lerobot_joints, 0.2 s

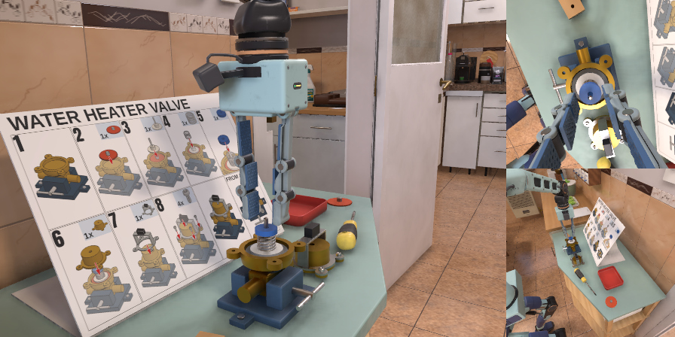R joints 5 27 44 94 -20 67 -39, 471 228 980, 0 0 -100, 99 -13 0, 33. Torso joints 285. Base. Camera 240 718 1157, 44 -87 -23, -90 -44 -3
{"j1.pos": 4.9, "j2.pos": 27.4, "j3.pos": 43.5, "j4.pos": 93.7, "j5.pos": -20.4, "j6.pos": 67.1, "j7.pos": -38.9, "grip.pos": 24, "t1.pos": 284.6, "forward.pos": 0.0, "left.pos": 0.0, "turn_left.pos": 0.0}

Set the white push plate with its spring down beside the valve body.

{"j1.pos": 4.7, "j2.pos": 28.0, "j3.pos": 43.2, "j4.pos": 94.7, "j5.pos": -20.8, "j6.pos": 65.6, "j7.pos": -38.5, "grip.pos": 16, "t1.pos": 284.7, "forward.pos": -0.1, "left.pos": 0.0, "turn_left.pos": 0.0}
